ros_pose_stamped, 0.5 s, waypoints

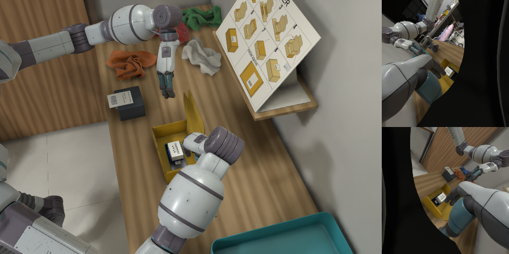R 703 -165 213, 13 3 -99, -35 94 -2, 90, tips 21 3 153, 30 113 154, 6 113 154. L 692 211 220, 13 -3 -99, 33 95 1, 89, tips 22 -5 153, 30 -115 155, 6 -113 154. Base. Camera 501 -813 1239, 16 61 -78, 96 -26 0
right_pose: {position: {x: 0.7032, y: -0.1651, z: 0.2133}, orientation: {x: -0.176, y: 0.982, z: 0.004, w: 0.064}}
right_gripper: {position: 0.0898}
right_thumb: {thumb_x: 0.0214, thumb_y: 0.0028, thumb_z: 0.1530}
right_index: {index_x: 0.0299, index_y: 0.1128, index_z: 0.1545}
right_middle: {middle_x: 0.0057, middle_y: 0.1131, middle_z: 0.1544}
left_pose: {position: {x: 0.6918, y: 0.2107, z: 0.2196}, orientation: {x: 0.165, y: 0.984, z: -0.006, w: 0.066}}
left_gripper: {position: 0.0888}
left_thumb: {thumb_x: 0.0218, thumb_y: -0.0045, thumb_z: 0.1532}
left_index: {index_x: 0.0297, index_y: -0.1145, index_z: 0.1545}
left_middle: {middle_x: 0.0058, middle_y: -0.1130, middle_z: 0.1545}
base: {forward: 0.0000, left: 0.0000, turn_left: 0.000}

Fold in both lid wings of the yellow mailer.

right_pose: {position: {x: 0.7215, y: -0.1545, z: 0.2286}, orientation: {x: -0.267, y: 0.960, z: 0.003, w: 0.081}}
right_gripper: {position: 0.0902}
right_thumb: {thumb_x: 0.0214, thumb_y: 0.0025, thumb_z: 0.1530}
right_index: {index_x: 0.0299, index_y: 0.1131, index_z: 0.1545}
right_middle: {middle_x: 0.0057, middle_y: 0.1133, middle_z: 0.1544}
left_pose: {position: {x: 0.7101, y: 0.2097, z: 0.2279}, orientation: {x: 0.236, y: 0.968, z: -0.002, w: 0.082}}
left_gripper: {position: 0.0899}
left_thumb: {thumb_x: 0.0209, thumb_y: -0.0029, thumb_z: 0.1534}
left_index: {index_x: 0.0297, index_y: -0.1134, index_z: 0.1540}
left_middle: {middle_x: 0.0061, middle_y: -0.1125, middle_z: 0.1544}
base: {forward: 0.0001, left: 0.0000, turn_left: 0.000}
